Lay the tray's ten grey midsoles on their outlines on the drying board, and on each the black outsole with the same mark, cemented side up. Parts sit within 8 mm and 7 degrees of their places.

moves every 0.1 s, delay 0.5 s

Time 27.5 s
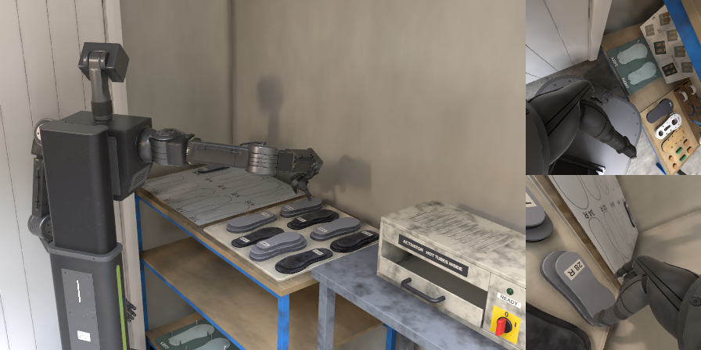C521 R536724784528594520443500582047t513499605i513580606m506537562r491534555l482533550e498660701 L379833760582548469520425437081t513510603i518411604m503410605r490410602l476412586e317731735

R498499501
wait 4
R500508499500501500500
R500517499500502500500
R500523499
R500522500
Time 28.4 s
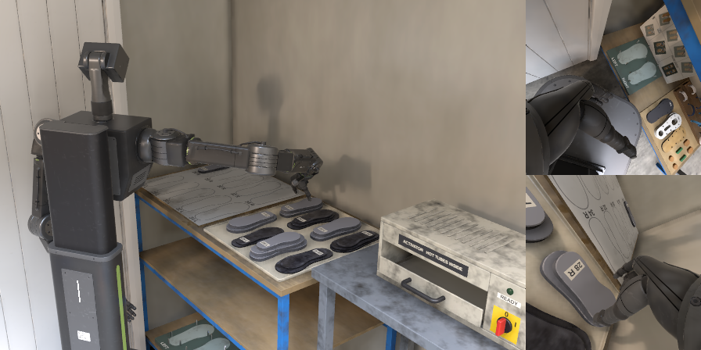C521 R536724784528594520443500582047t513499605i513580606m506537562r491534555l482533550e498660701 L379833760582548469520425437081t513510603i518411604m503410605r490410602l476412586e317731735

R499517499
R499512499t500502500i500498500
Rt500504500i500496500
R499504500t500504500
Rt500504500i500496500
Rt500504500i500496500
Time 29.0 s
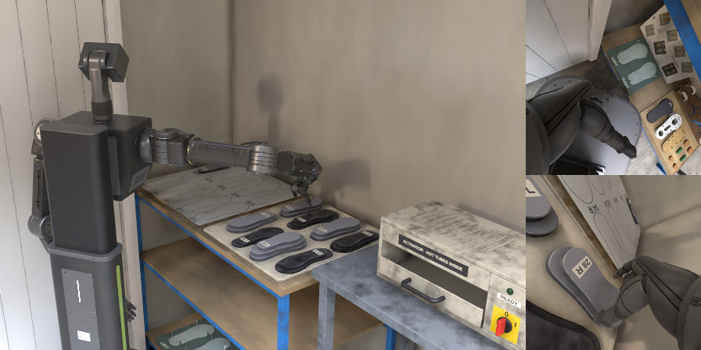C521 R536729784528594519444500583047t513499605i513580606m506537562r491534555l482533550e499660703 L379833760582548469520425437081t513510603i518411604m503410605r490410602l476412586e317731735

Ri500496500
Rt500503500i500496500
Rt500503500i500501500
Rt500501500i500498500
Rt500506500i500492500m500500498r500500498l500500499
